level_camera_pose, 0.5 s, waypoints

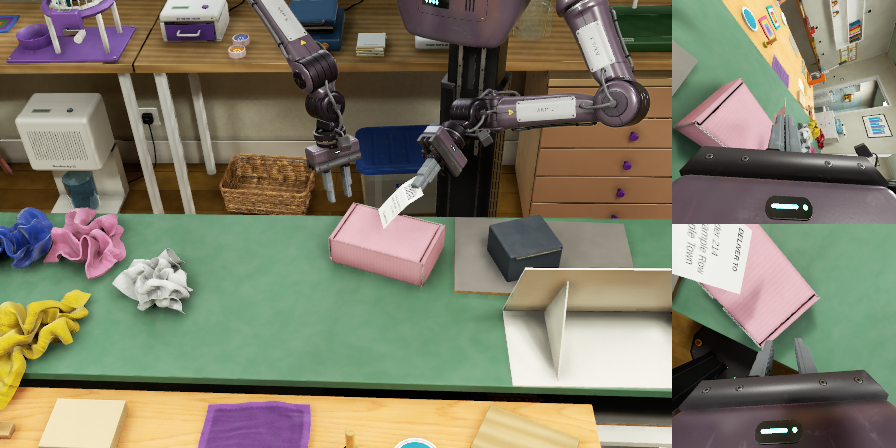R -46 1087 1377, 10 96 -24, -88 -3 -47, 30. L 125 1022 1315, -58 34 -74, -53 -85 3, 0. Base. Camera 1203, -3 65 76, 100 5 0
R489772594510596476412497453030 L531756579442534426447415503000 B500500500

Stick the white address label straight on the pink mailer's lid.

R488772595510596476412497453030 L516756586476545414450418472000
